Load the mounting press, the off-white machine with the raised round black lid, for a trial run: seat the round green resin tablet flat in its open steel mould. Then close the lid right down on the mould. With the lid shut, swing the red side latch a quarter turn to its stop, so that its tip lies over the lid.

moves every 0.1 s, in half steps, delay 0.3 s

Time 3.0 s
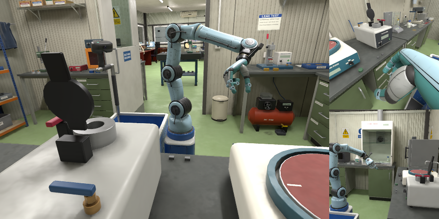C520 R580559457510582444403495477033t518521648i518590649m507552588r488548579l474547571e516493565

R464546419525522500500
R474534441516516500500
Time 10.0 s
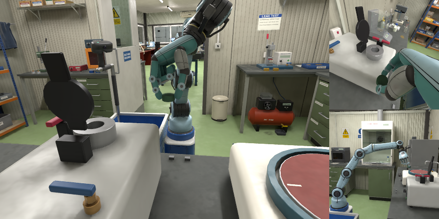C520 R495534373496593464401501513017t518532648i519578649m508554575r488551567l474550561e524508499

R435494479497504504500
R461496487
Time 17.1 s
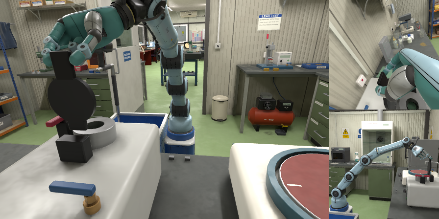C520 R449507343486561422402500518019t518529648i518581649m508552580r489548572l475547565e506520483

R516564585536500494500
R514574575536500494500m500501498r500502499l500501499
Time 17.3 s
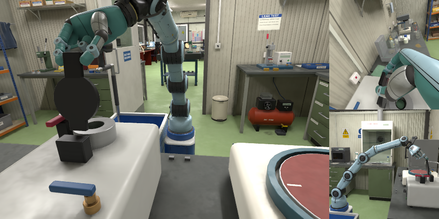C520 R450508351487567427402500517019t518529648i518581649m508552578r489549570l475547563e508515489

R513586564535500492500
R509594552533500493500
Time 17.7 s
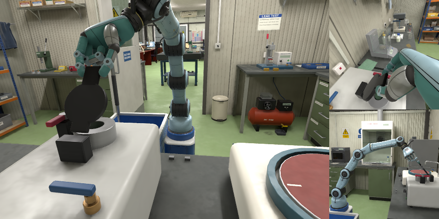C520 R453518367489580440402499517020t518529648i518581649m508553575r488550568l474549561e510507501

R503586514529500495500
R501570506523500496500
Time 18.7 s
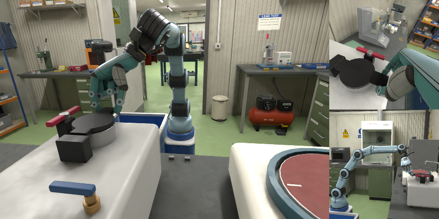C520 R455544376494594466401500517020t518529648i518581649m508554574r488551567l474549561e510508500

R500504500t499500500i500499500
Rt500499500i500501500
hold
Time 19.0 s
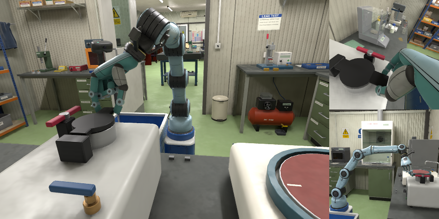C520 R455544376494594466401500517021t518529648i518582650m508554574r488551567l474549561e510508500

Rt500499500i500501500
Rt500499500
Rt500495500i500505500m500500501r500500501l500500501
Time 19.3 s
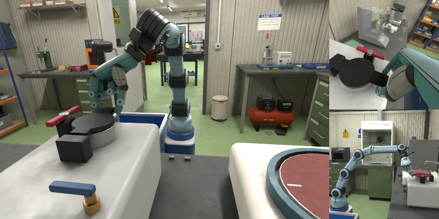C520 R455545376494594467401500517023t518528648i518583650m508554574r488551567l474549561e510508500

Rt500494500i500507500m500499506r500498505l501497503
Rt500496500i500505500m500499507r500499504l501498506
Rm500500507r500496505l501499504
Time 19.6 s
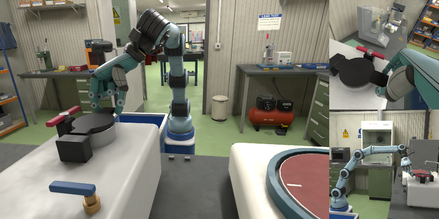C520 R455545376494594467401500517024t518527648i518584650m508554574r488551567l474549561e509508500

Rm500500507r500497505l500500503
R500500500i500499500m500499506l500500502
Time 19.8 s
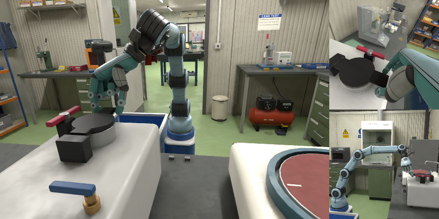C520 R455545376494594467401500517029t518524648i518588650m508553576r488550569l474548562e509508500

Rm500499505l500500502
Rr500500502l501500502
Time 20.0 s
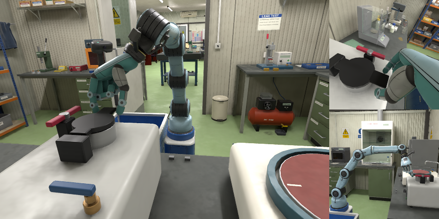C520 R455545376494594467401500517031t518522648i518590650m508553581r488549572l474547566e509508500

Rr500501502l501500502
Rl500500502
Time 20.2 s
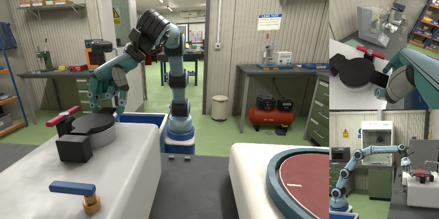C520 R455545376494594467401500517031t518522648i518589650m508552586r488546575l474547567e509508500

Rr500501501l500500502
Rr500501501
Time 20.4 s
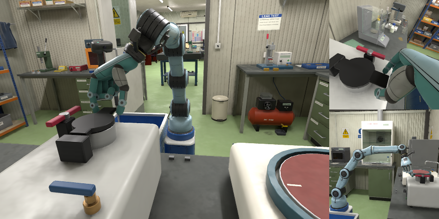C520 R455545376494594467401500517031t518522648i518589650m508552588r488547577l475547569e509508500

R500498500
R500492500500498500500
R497484499499496498500
R493474495497490495500
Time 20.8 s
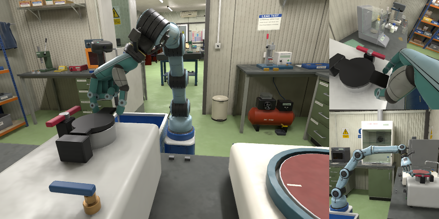C520 R455545376494594467401500517031t518522648i518589650m508552588r488548578l474547570e509508500

R484470488496484493500
R470476475495482491500
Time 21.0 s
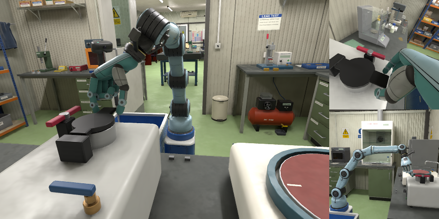C520 R455544376495594467401500517031t518522648i518589650m508552588r488548578l474547571e509508500

R463488466495482491500
R465496467495484491500
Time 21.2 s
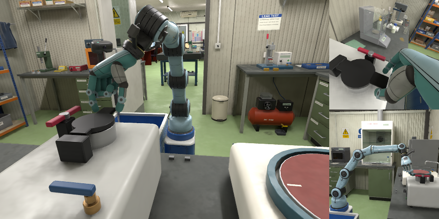C520 R454542375498594466401502513031t518522648i518589650m508552588r488548578l474547571e508508500

R472500474496488493500
hold
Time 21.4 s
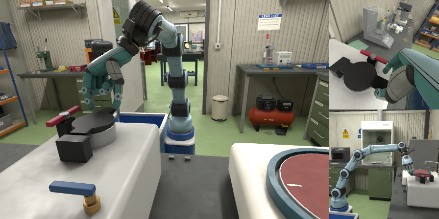C520 R452540374501594465400504508031t518522648i518589650m508552588r488548578l474547571e507508500

hold
hold
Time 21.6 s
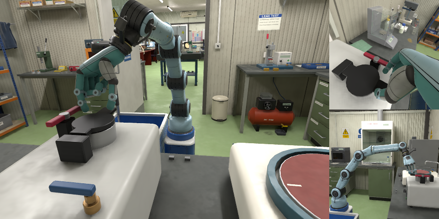C520 R450540371505593464400507504031t518522648i518589650m508552588r488548578l474547571e505510497

hold
hold
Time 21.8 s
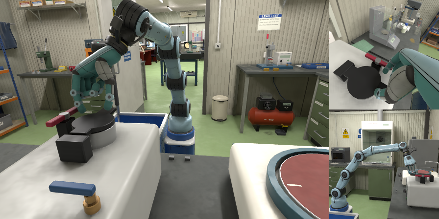C520 R448540369507593463400508502031t518522648i518589650m508552588r488548578l474547571e503511496

R490500506
R479500512
R461500517
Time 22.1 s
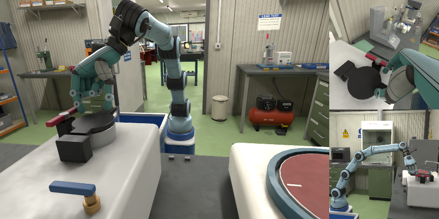C520 R448540369507593463400508502031t518522648i518589650m508552588r488548578l474547571e503511496

R449500515
R438504507i499507500
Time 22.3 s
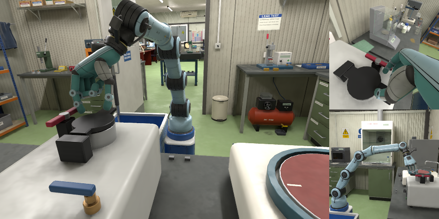C520 R448540370507593463400508502031t518522648i518589650m508552588r488548578l474547571e503511496

R430506498i498514501
R435510486i497523503
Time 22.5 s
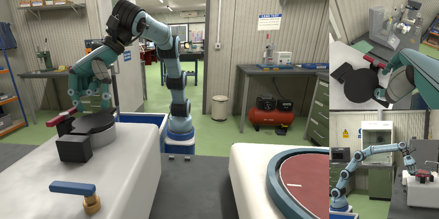C520 R445540371507593463400508501026t518522648i519581649m508552588r488548578l474547571e502510497

R446506477i498515501
R463500475
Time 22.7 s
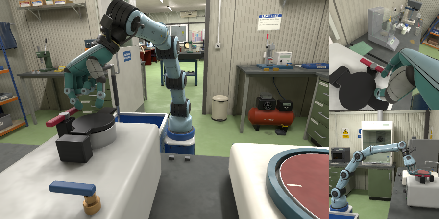C520 R441539372507593463400508501023t518522648i520574647m508552588r488548578l474547571e501511497

R472500474
R480500477i500502500
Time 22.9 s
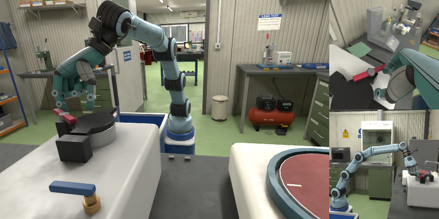C520 R435540370507593463400508502031t518522648i518591649m508552588r488548578l474547571e498513495

R484500479i501500500
R490500487i501499500
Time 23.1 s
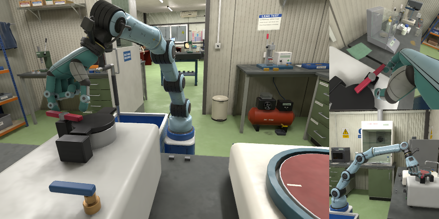C520 R431540368507593463400508502033t518522648i517595649m508552588r488548578l474547571e495517490

Ri501498500
R499500494i502499501
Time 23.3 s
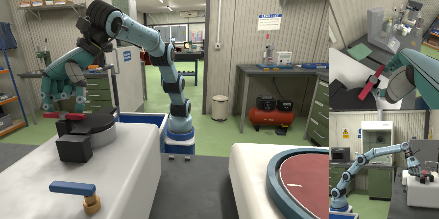C520 R430540366507593463400508502033t518522648i517595649m508552588r488548578l474547571e494518489

Ri502499501
Ri503499501
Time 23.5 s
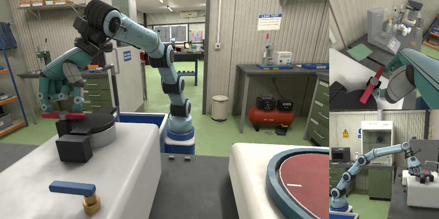C520 R430540366507593463400508502032t518522648i516592649m508552588r488548578l474547571e493520487

Ri503498500
R502498499
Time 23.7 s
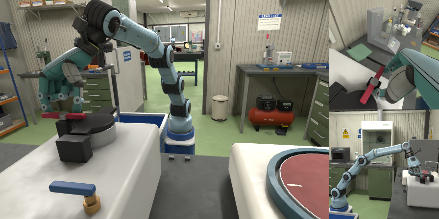C520 R429540366507593463400508503032t518522648i516592649m508552588r488548578l474547571e493520486

R504494507
R506482519i504497500
R508466535
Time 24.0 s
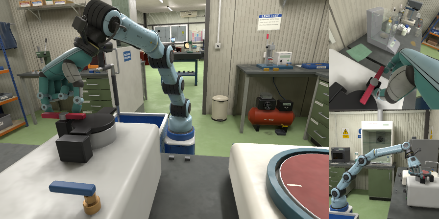C520 R429540366507593464400508503032t518522648i516591649m508552588r488548578l474547571e493520486

R509444550i501498500
R511424560i499500500
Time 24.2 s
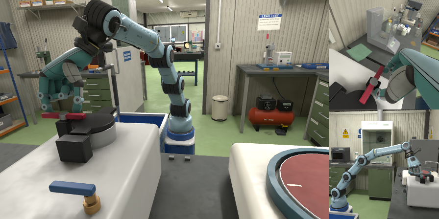C520 R429540366507593463400508503032t518522648i518591649m508552588r488548578l474547571e493520487

R512416562i498501500
R510418559
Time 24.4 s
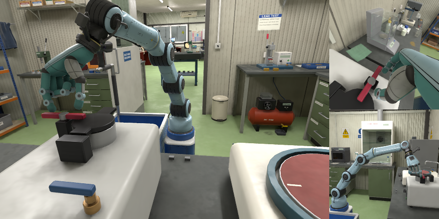C520 R430537369507593463400508502030t518522648i520588649m508552588r488548578l474547571e494518489

R507434546
R505452534
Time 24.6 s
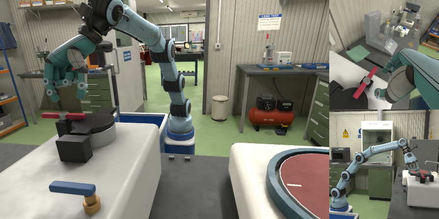C520 R431529375507593463400508502030t518522648i519589649m508552588r488548578l474547571e495513495

R505472520
R501486511
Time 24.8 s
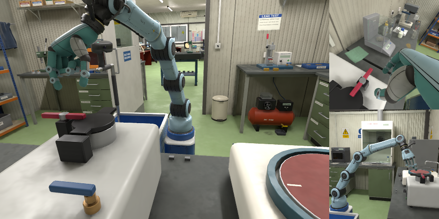C520 R432524379507593463400508502031t518522648i518589649m508552588r488548578l474547571e496512496

hold
hold
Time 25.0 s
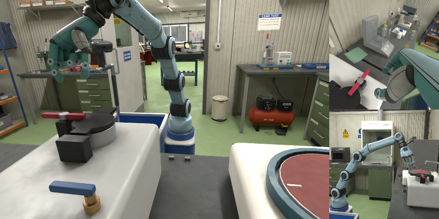C520 R432520382507593463400508502031t518522648i518589649m508552588r488548578l474547571e496511498

hold
hold
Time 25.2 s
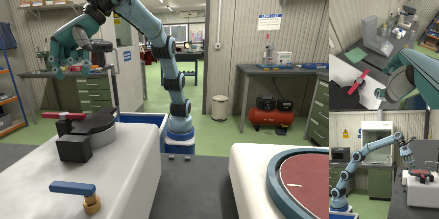C520 R433519382507593463400508502031t518522648i518589649m508552588r488548578l474547571e496511499

hold
hold
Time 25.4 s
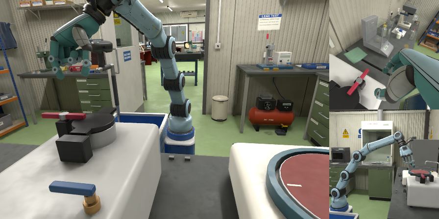C520 R432519382507593463400508502031t518522648i518589649m508552588r488548578l474547571e496511498

hold
hold
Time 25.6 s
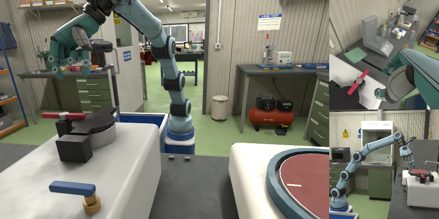C520 R432519382507593463400508502031t518522648i518589649m508552588r488548578l474547571e496511498

hold
hold
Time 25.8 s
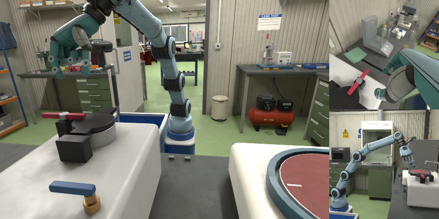C520 R432519382507593463400508502031t518522648i518589649m508552588r488548578l474547571e496511498

hold
hold
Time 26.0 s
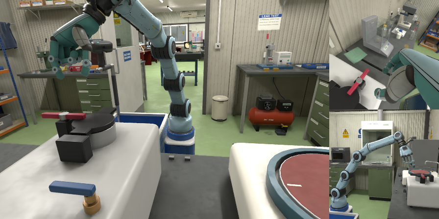C520 R432519382507593463400508502031t518522648i518589649m508552588r488548578l474547571e496511498

done
